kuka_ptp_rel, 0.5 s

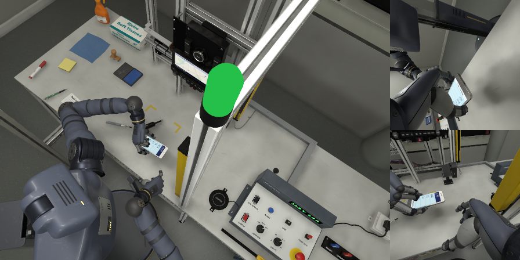R joints 62 8 -91 131 -157 83 -62, 279 169 154, -21 57 -80, 97 25 -8, 58, tips 15 -3 125, 15 96 126, 6 44 74, -10 40 66, -22 39 60. L joints -42 50 47 132 -70 88 54, 288 322 149, 58 -29 -77, 58 80 14, 59, tips 21 -9 124, 24 -81 125, 5 -85 125, -10 -43 56, -22 -41 51. Torso joints 698. Camera 345 -106 1317, 13 38 -92, 99 -15 8

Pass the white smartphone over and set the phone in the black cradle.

R: PTP_REL {A1 0.13, A2 2.08, A3 1.10, A4 3.15, A5 2.76, A6 5.70, A7 2.72}
R: GRIP(58.6)
L: PTP_REL {A1 1.19, A2 -8.75, A3 2.68, A4 3.65, A5 -10.03, A6 -10.63, A7 4.48}
L: GRIP(42.1)
L: SET_thumb({thumb_x -3.7, thumb_y -0.6, thumb_z 0.0})
L: SET_index({index_x 0.7, index_y -2.6, index_z 0.5})
L: SET_middle({middle_x -0.5, middle_y 0.0, middle_z 0.7})
